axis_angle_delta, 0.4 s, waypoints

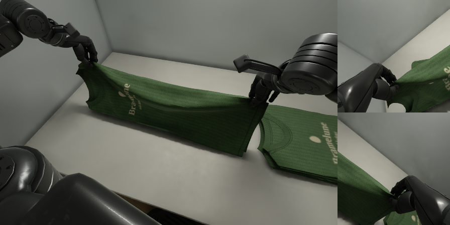R 474 -23 210, -1 0 -100, 98 20 -1, 2, tips 16 41 123, 21 59 126, 4 58 124, -12 54 122, -28 55 109. L 386 539 218, 0 0 -100, -98 -19 0, 2, tips 17 -42 123, 21 -60 126, 4 -58 125, -13 -53 122, -27 -54 109. Base. Head 29 49. Camera 87 40 557, 54 31 -78, 48 -88 -2

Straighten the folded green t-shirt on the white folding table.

right position: 11.1 2.2 -7.7; rotation: 0.26 -0.96 0.02 2.4; gripper: 0.0; thumb: 0.2 2.0 -0.9; index: -0.1 -1.4 -0.5; middle: 0.0 -0.5 -0.2; ring: 0.0 -0.2 -0.1; little: 0.0 0.0 0.0
left position: 11.3 2.3 -8.2; rotation: 0.22 -0.96 0.15 2.3; gripper: 0.0; thumb: 0.1 -2.0 -0.9; index: -0.1 1.4 -0.6; middle: 0.0 0.6 -0.2; ring: 0.0 0.0 0.0; little: 0.0 0.0 0.0
base: 0.0 0.0 0.0
